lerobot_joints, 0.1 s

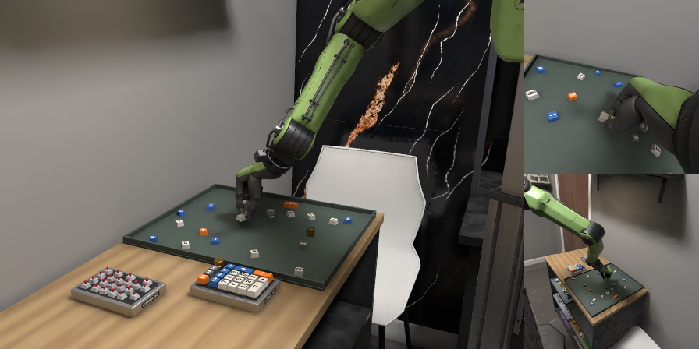R joints -52 58 92 -49 140, 160 -585 46, 17 -3 -98, -4 -100 2, 2, tips 15 34 125, 16 60 126, 6 44 67, -10 41 60. Torso joints 833. Base. Camera 830 326 500, -59 -75 -31, -79 62 1
{"j1.pos": -52.0, "j2.pos": 58.4, "j3.pos": 92.3, "j4.pos": -49.3, "j5.pos": 140.3, "grip.pos": 3, "thumb_x.pos": 14.9, "thumb_y.pos": 34.3, "thumb_z.pos": 124.9, "index_x.pos": 15.9, "index_y.pos": 59.6, "index_z.pos": 126.1, "middle_x.pos": 6.3, "middle_y.pos": 43.8, "middle_z.pos": 66.6, "ring_x.pos": -10.2, "ring_y.pos": 41.2, "ring_z.pos": 59.6, "t1.pos": 833.1, "forward.pos": 0.0, "left.pos": 0.0, "turn_left.pos": 0.0}

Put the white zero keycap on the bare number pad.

{"j1.pos": -49.2, "j2.pos": 59.8, "j3.pos": 96.6, "j4.pos": -53.9, "j5.pos": 135.4, "grip.pos": 0, "thumb_x.pos": 16.2, "thumb_y.pos": 42.5, "thumb_z.pos": 122.8, "index_x.pos": 17.0, "index_y.pos": 51.8, "index_z.pos": 123.9, "middle_x.pos": 6.2, "middle_y.pos": 43.8, "middle_z.pos": 66.4, "ring_x.pos": -10.2, "ring_y.pos": 41.2, "ring_z.pos": 59.5, "t1.pos": 833.1, "forward.pos": 0.0, "left.pos": 0.0, "turn_left.pos": 0.0}
